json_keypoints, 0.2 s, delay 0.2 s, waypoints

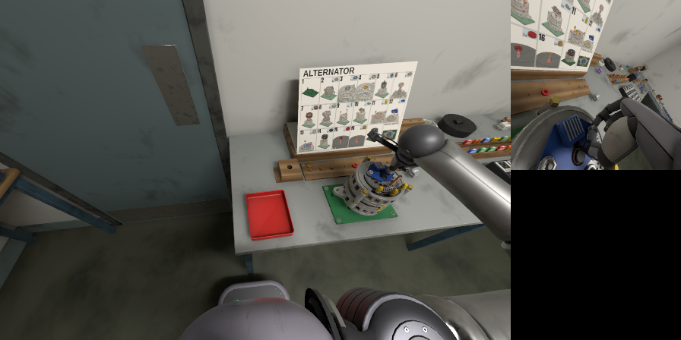R 399 -443 165, -2 4 -100, 39 -92 -5, 3, tips 14 28 90, 15 49 92, 5 38 53, -9 36 47. Base. Head -6 54. Camera 123 -10 616, 58 -6 -81, -10 -100 0
{"arm": {"points": [401.6, -448.3, 285.1, 394.8, -432.8, 165.7, 403.9, -454.0, 164.7], "thumb": [13.5, 27.7, 90.4], "index": [15.4, 49.1, 92.0], "middle": [5.1, 37.7, 52.7], "ring": [-8.7, 35.8, 46.7]}, "base": [0.0, 0.0, 0.000], "head": [-0.098, 0.949]}

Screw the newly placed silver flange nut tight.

{"arm": {"points": [402.3, -448.1, 285.2, 394.9, -431.8, 165.9, 404.8, -454.3, 164.8], "thumb": [12.9, 25.7, 90.5], "index": [15.0, 50.9, 92.2], "middle": [5.1, 37.7, 52.8], "ring": [-8.6, 35.5, 46.6]}, "base": [-0.2, -0.8, 0.000], "head": [-0.082, 0.937]}
